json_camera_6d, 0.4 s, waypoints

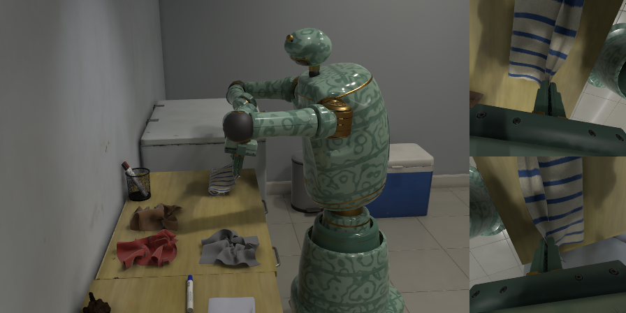R 4 1 1984, -16 93 33, -99 -14 -9, 3. L 8 55 1833, -14 94 31, 99 12 8, 2. Base. Camera 1482, -3 -94 -33
{"right": {"position": [0.004, 0.001, 1.984], "rotation": [0.040, 0.337, -0.941, -0.986, -0.138, -0.091], "gripper": 0.003}, "left": {"position": [0.008, 0.055, 1.833], "rotation": [-0.039, -0.322, 0.946, 0.989, 0.125, 0.083], "gripper": 0.002}, "base": [0.000, 0.000, 0.000]}

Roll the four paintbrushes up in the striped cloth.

{"right": {"position": [0.017, 0.032, 1.995], "rotation": [0.038, 0.336, -0.941, -0.977, -0.187, -0.106], "gripper": 0.004}, "left": {"position": [0.022, 0.086, 1.844], "rotation": [-0.038, -0.321, 0.946, 0.979, 0.177, 0.099], "gripper": 0.004}, "base": [0.000, 0.000, 0.000]}
